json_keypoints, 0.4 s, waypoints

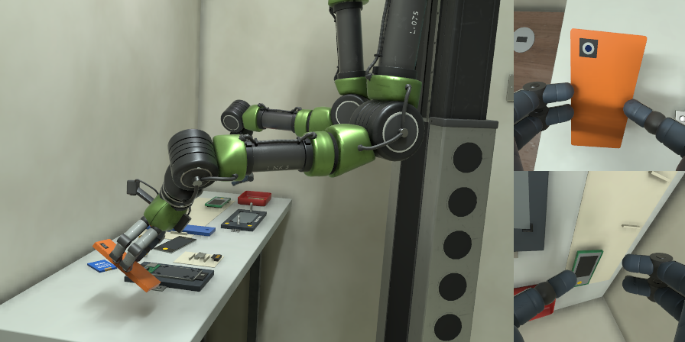R 330 -474 111, 39 -41 -82, 92 11 38, 41, tips 0 -30 129, 12 29 131, -12 29 131. L 544 213 94, 57 0 -82, -28 -94 -19, 45, tips 0 31 129, 12 -31 131, -12 -31 131. Base. Camera 442 1075 410, -13 -98 -17, -99 13 5
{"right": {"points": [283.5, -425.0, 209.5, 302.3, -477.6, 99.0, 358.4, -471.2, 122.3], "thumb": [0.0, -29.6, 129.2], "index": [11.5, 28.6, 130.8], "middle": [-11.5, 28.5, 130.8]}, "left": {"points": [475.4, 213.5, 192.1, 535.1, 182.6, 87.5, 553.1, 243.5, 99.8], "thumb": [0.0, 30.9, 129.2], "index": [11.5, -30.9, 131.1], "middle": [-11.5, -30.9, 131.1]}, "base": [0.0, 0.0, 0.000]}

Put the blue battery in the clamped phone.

{"right": {"points": [327.1, -355.1, 209.1, 363.4, -377.0, 92.8, 409.3, -397.8, 127.0], "thumb": [0.0, -29.7, 129.2], "index": [11.5, 28.5, 130.1], "middle": [-11.5, 28.4, 130.1]}, "left": {"points": [475.3, 213.4, 192.2, 537.1, 189.7, 89.1, 550.8, 236.0, 98.4], "thumb": [0.0, 6.9, 115.3], "index": [11.5, -11.8, 123.0], "middle": [-11.5, -11.9, 123.1]}, "base": [0.2, 0.1, 0.000]}
